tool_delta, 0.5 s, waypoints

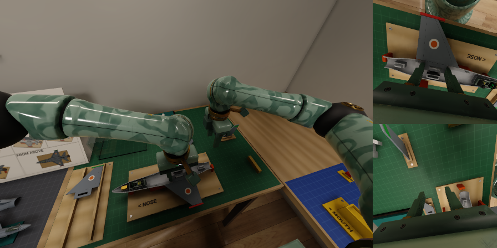R 104 395 338, 0 100 0, 26 0 -97, 49. L -25 426 207, 1 100 1, -96 1 -27, 49. Base. Camera 1288, 0 68 73, 100 0 0

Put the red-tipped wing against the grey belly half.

R500500500500500499500 L500500500500501500515 B500499500
